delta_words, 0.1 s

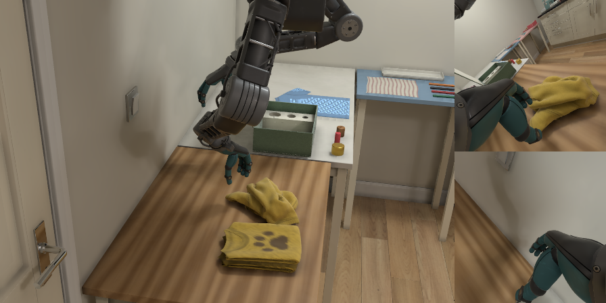R -24 735 1903, 1 100 0, -100 1 -9, 80, tips 15 -1 124, 21 94 125, 4 94 125, -12 95 122. L 47 854 1576, 1 100 0, -70 1 -71, 56, tips 15 -13 125, 21 -84 126, 4 -83 125, -12 -84 121. Base. Camera 965, 1 44 90, 100 -2 0

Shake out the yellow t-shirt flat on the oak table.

R right 0 open 1t500500500i500500500m500499500r500500500 L left 1 down 44 away 9 ccw 3 close 4t500496500i500502500m500502500r500501500 B500500500
